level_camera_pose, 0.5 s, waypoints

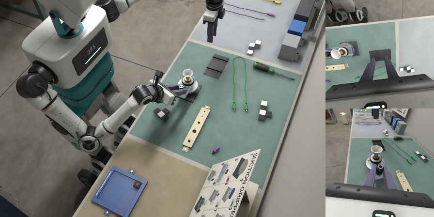R 9 1152 909, 58 60 55, 69 -1 -72, 24. L 156 1056 1132, 1 100 0, 41 0 91, 35. Base. Camera 1243, -5 82 57, 100 6 0
R502788477558560555569499428024 L539764533501600500541500591035 B500500500

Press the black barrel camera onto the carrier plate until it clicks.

R502787477557561555569500428064
